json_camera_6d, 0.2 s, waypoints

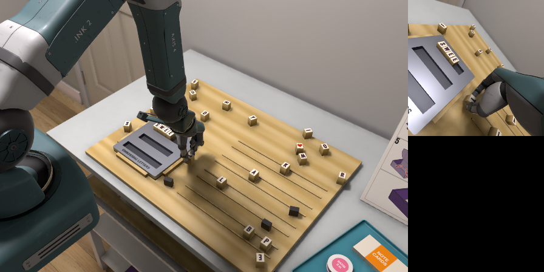R -38 50 1087, -5 83 55, 53 -44 73, 7, tips 15 30 124, 16 60 125, 6 44 72. Base. Camera 1627, -1 -74 -68
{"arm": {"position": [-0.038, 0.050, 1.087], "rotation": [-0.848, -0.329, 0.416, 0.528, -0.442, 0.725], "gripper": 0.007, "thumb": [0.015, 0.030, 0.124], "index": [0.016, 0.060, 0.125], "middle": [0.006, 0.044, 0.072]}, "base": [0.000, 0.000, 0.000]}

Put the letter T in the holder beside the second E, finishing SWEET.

{"arm": {"position": [-0.035, 0.045, 1.078], "rotation": [-0.842, -0.340, 0.418, 0.535, -0.433, 0.725], "gripper": 0.000, "thumb": [0.015, 0.033, 0.123], "index": [0.016, 0.058, 0.125], "middle": [0.006, 0.044, 0.072]}, "base": [0.000, 0.000, 0.000]}
